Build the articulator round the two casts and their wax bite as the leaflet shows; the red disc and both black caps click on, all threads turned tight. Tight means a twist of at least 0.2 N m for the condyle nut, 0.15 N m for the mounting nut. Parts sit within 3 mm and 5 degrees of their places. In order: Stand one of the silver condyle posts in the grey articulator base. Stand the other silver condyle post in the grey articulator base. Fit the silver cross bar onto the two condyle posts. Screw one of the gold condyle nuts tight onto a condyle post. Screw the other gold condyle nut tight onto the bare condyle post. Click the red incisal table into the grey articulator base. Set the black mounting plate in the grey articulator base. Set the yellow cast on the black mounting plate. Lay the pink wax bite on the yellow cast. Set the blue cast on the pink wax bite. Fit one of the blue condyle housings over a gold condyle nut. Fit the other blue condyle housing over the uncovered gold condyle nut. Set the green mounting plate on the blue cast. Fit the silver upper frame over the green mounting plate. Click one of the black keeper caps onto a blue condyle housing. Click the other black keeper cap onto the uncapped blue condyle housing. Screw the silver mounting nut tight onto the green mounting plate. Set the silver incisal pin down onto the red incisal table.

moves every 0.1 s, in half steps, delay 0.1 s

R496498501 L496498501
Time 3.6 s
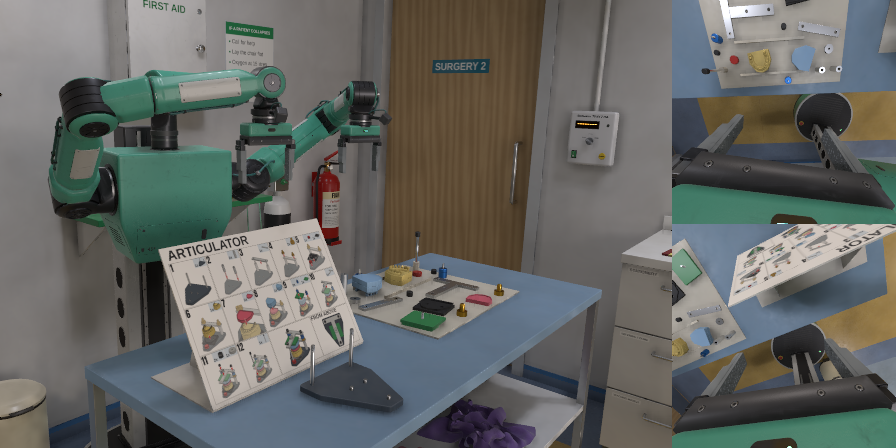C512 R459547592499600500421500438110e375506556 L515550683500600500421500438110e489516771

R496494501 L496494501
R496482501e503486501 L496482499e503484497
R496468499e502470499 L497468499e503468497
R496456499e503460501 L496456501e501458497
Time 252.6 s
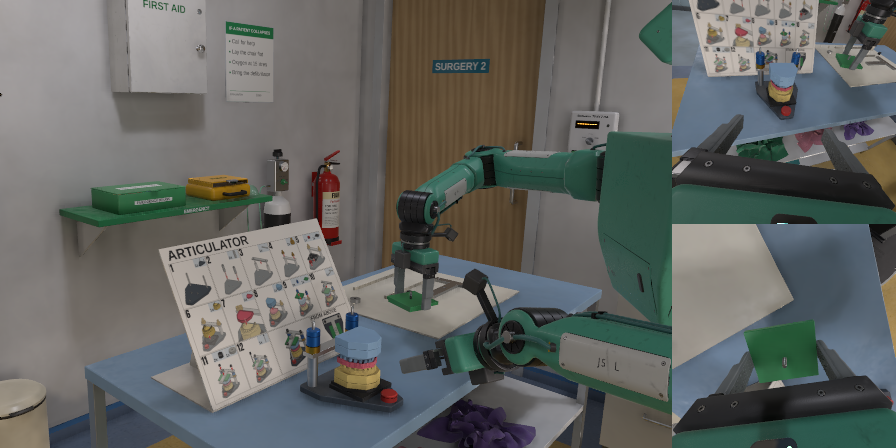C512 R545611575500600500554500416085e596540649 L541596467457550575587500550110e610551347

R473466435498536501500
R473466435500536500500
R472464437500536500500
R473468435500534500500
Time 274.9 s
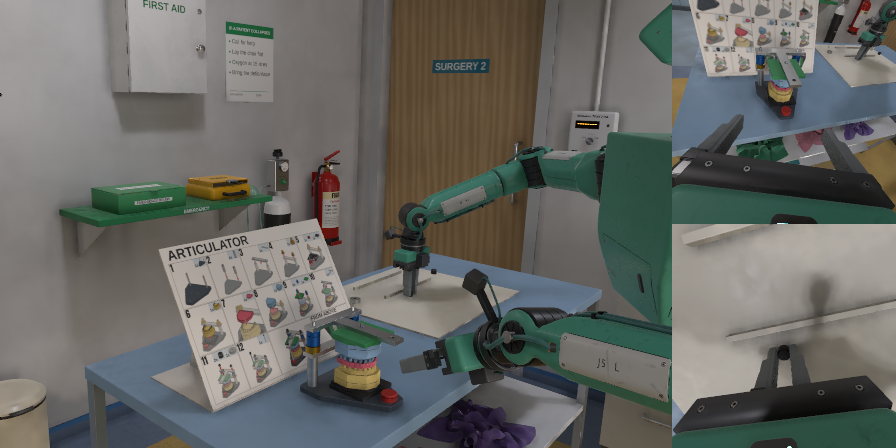C512 R553631650500600500565500576016e638542665 L541596467457550575587500550110e610552347

R497444485
R484438457e484488499
R472448429e462490495
R463458414
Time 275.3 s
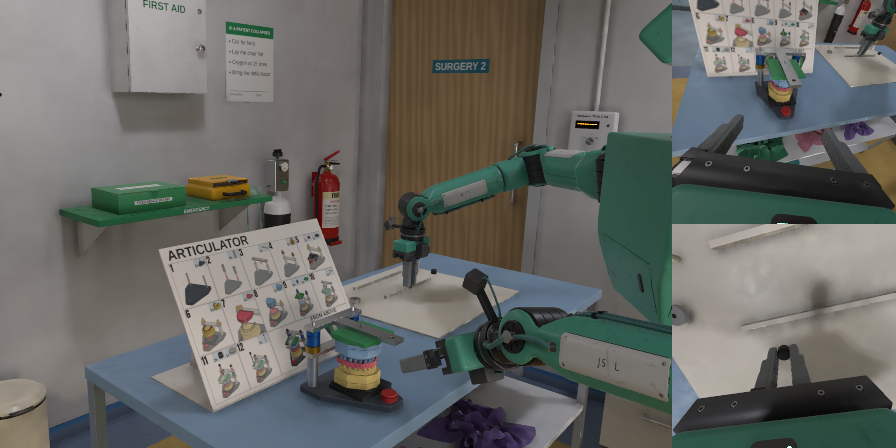C512 R551622646500600500565500576016e638540665 L541596467457550575587500550110e610552347

R461464408
R461466405
R464466405
R462466406
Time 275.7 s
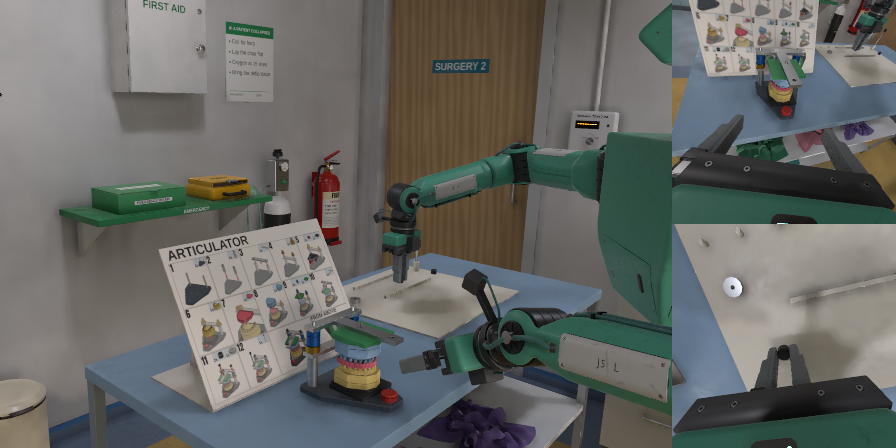C512 R542614626500600500565500576016e625539662 L541597467457550575587500550110e610552347

R462466406e424488473
R461466408
R462466406
R461468405
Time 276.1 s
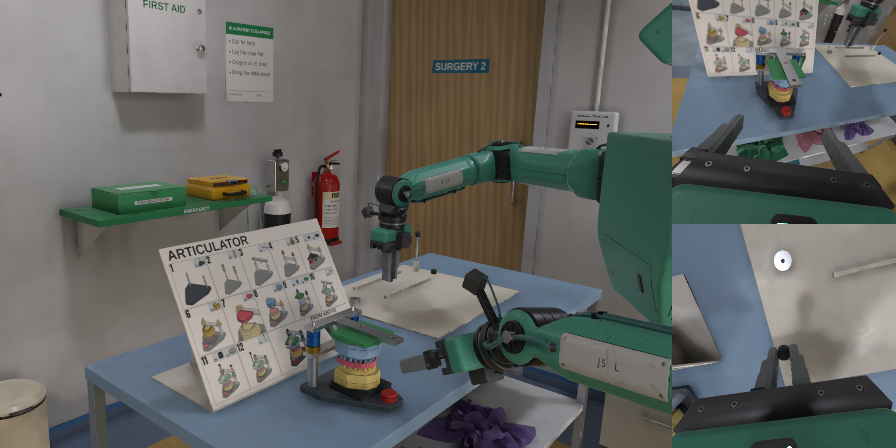C512 R533607605500600500565500576016e610538657 L541596467457550575587500550110e610552347

R462468406
R462470406
R462472406
R461476405e424490439
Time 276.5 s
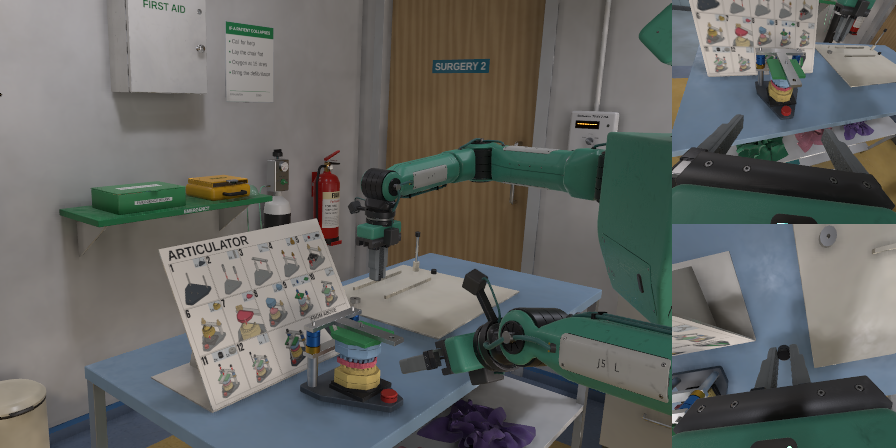C512 R525600585500600501565499576016e593536647 L541597466457550575587500550110e610552347

R460480403e428488434
R461484405
R460484403
R460484403
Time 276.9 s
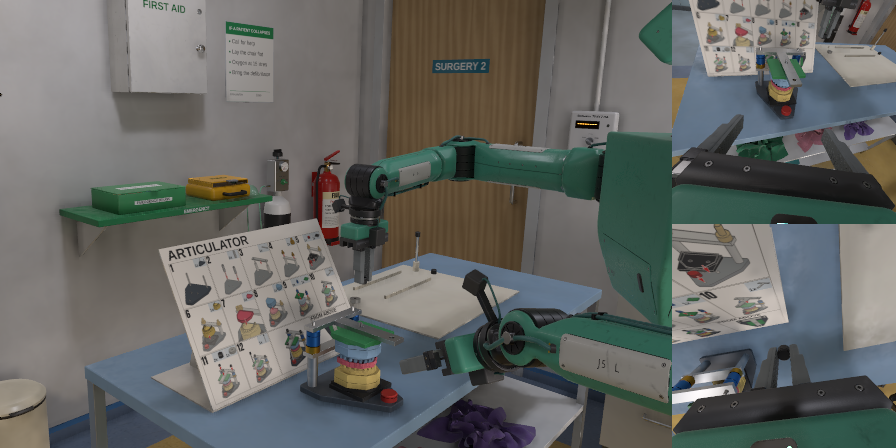C512 R515596563501600501565499576016e577534632 L541597466457550575587500550110e610552347

R461486405
R461488405
R461488405
R461488405
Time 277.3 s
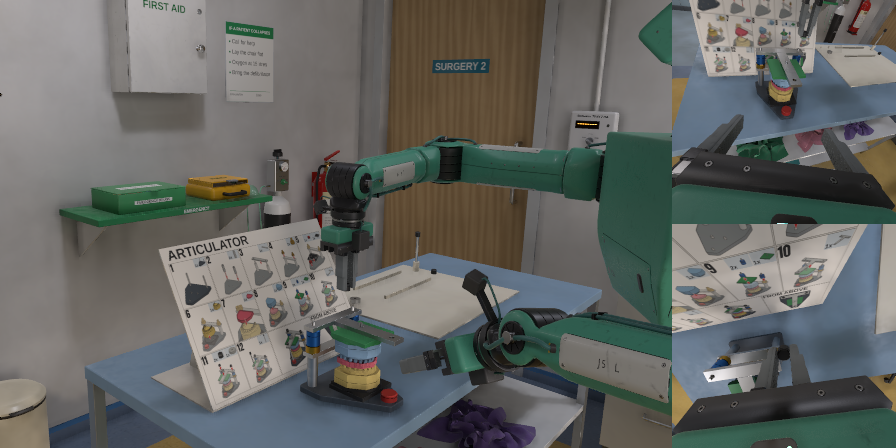C512 R506593541501600501565499576016e564534614 L541597466457550575587500550110e610552347

R461488408
R463490411
R466494418
R476504439
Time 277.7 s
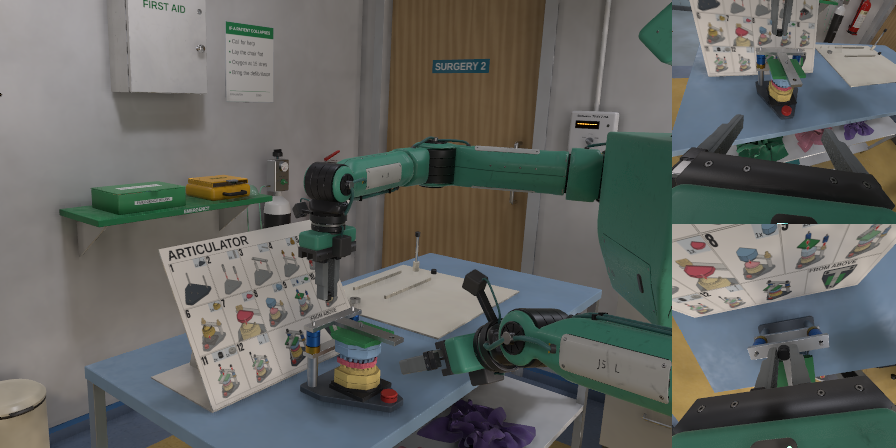C512 R497591520501600501565499576016e555533593 L541597466457550575587500550110e610552347

R485514462
R494510485
hold
hold
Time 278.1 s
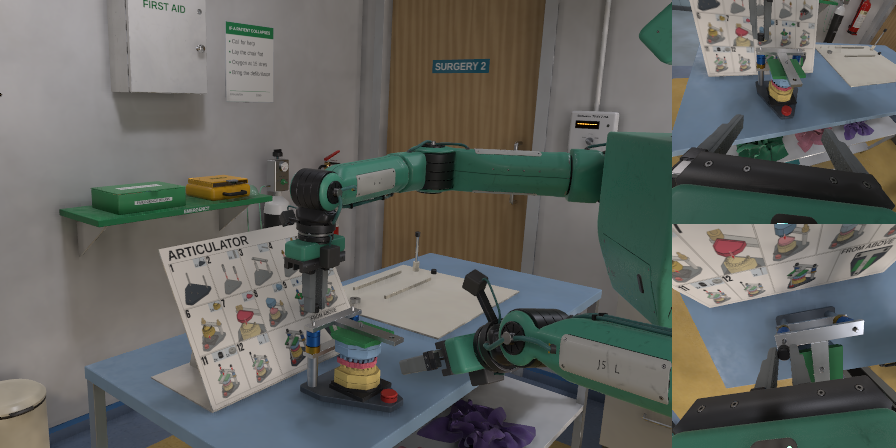C512 R493593510500600501565499576016e553535581 L541597466457550575587500550110e610552347

hold
hold
hold
R502500503
hold
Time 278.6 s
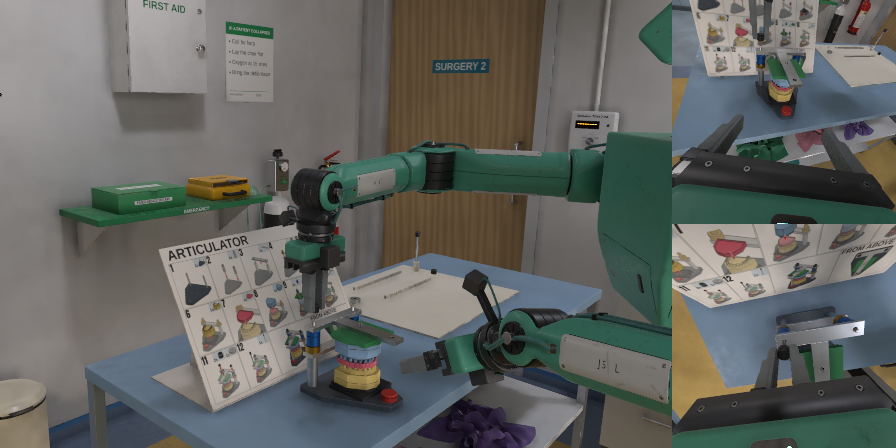C512 R493593510500600500565500576016e553535582 L541597466457550575587500550110e610552347

R503498505
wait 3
R501498502
hold
hold
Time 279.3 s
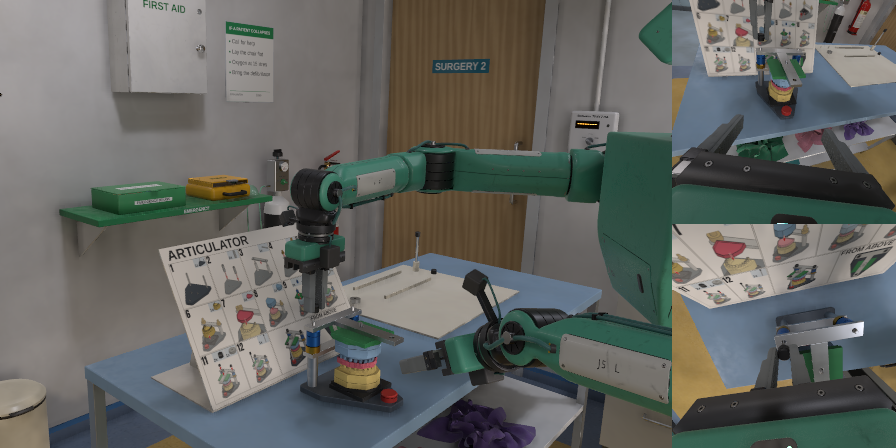C512 R492593511500600500565500576016e553535582 L541597466457550575587500550110e610552347

hold
R504508502501500502500
R502518503502500503500
R501520502502500503500
R503516500
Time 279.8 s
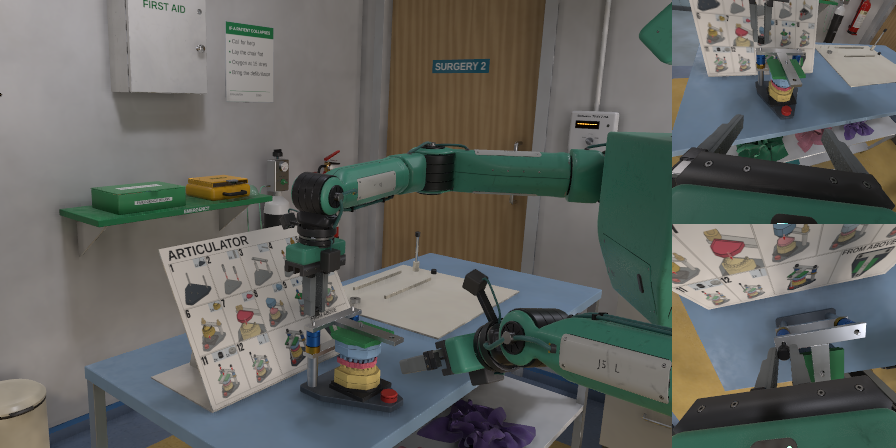C512 R492596511499600501565500576016e553536582 L541597466457550575587500550110e610552347

R503514500
R502512503
R502508503
hold
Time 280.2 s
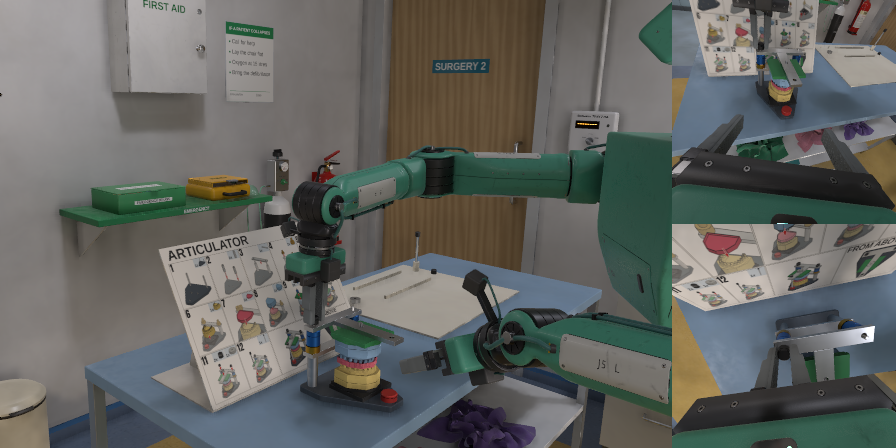C512 R492599511498600502565500576016e553537582 L541597466457550575587500550110e610552347

hold
hold
R502504503
R502510503
R502514503
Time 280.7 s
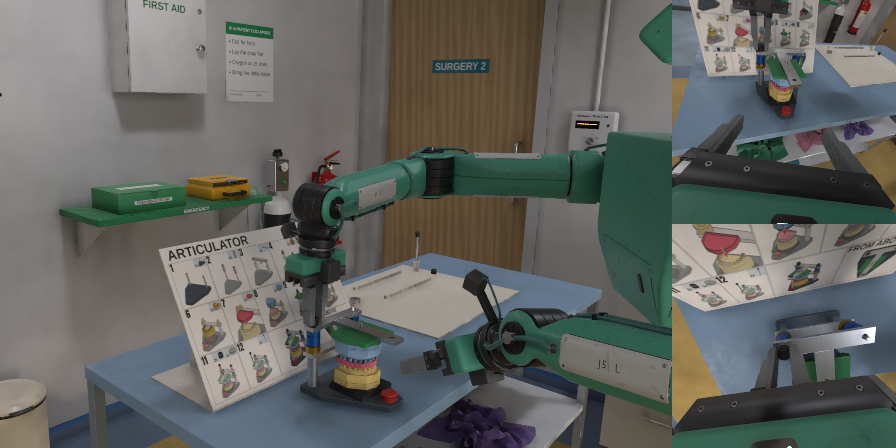C512 R492600511498600502565500576016e553538582 L541596466457550575587500550110e610552347

R501518502
R501520502
R502516503
R504510502
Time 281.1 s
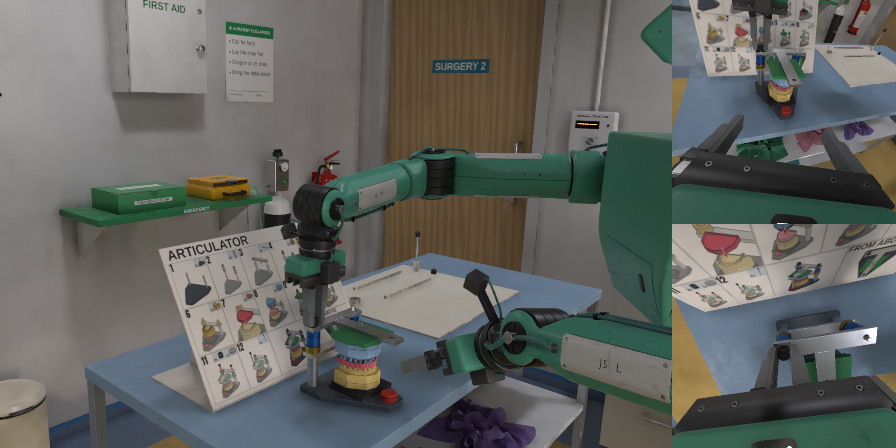C512 R492600511498600502565500576017e553538581 L541596466457550575587500550110e610552347

R504504502
R504496502
R504490502
hold
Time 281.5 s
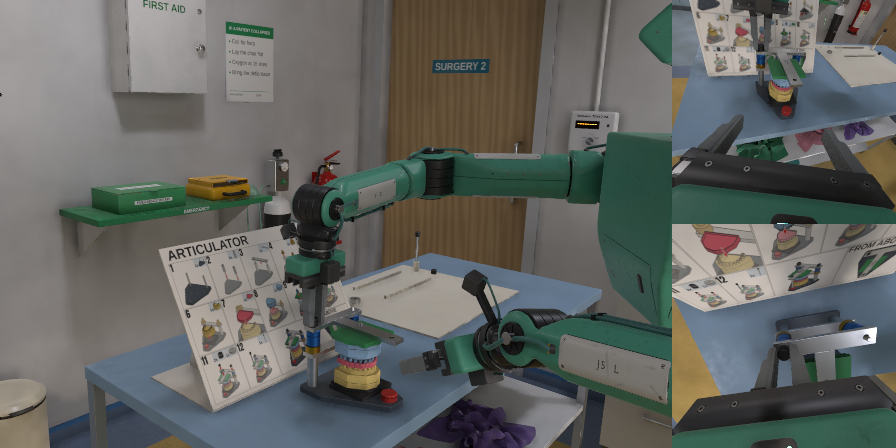C512 R492600511498600502565500576016e553538582 L540597466457550575587500550110e610552347

R504492502
hold
hold
hold
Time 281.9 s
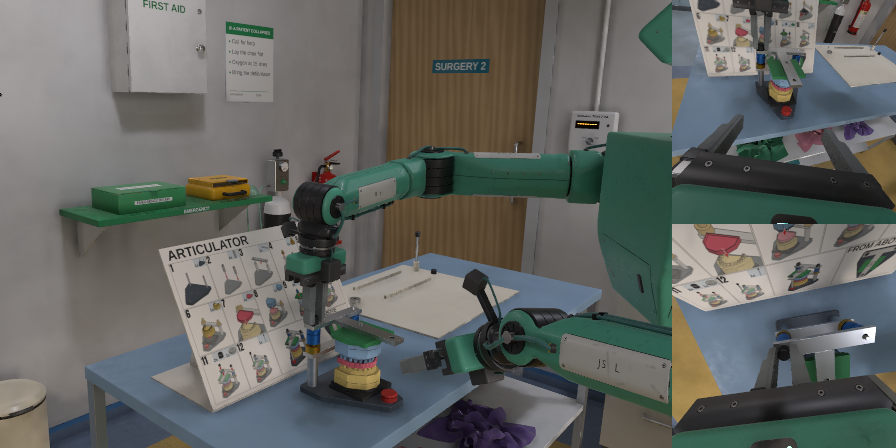C512 R492599511498600502565500576016e553537582 L541596466457550575587500550110e610552347

R502502503
R504506502500500500513
R504504502
hold
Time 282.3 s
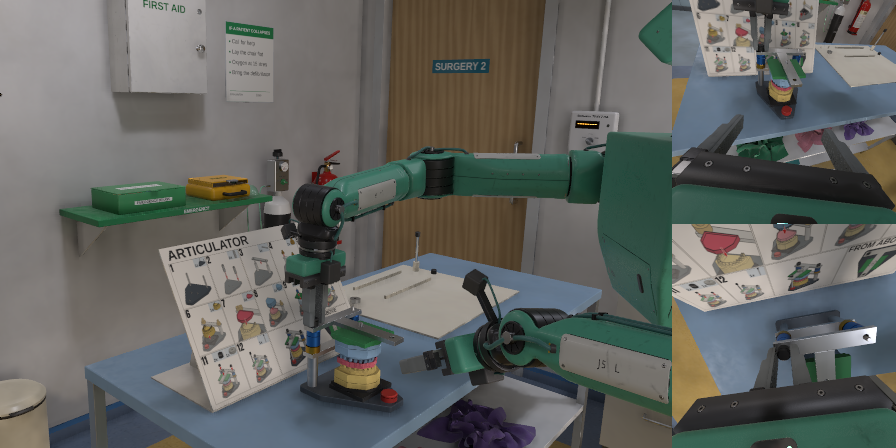C512 R493600511498600502565500576028e553538582 L541597466457550575587500550110e610552347

R501500502
hold
hold
hold
R506470508500502500506
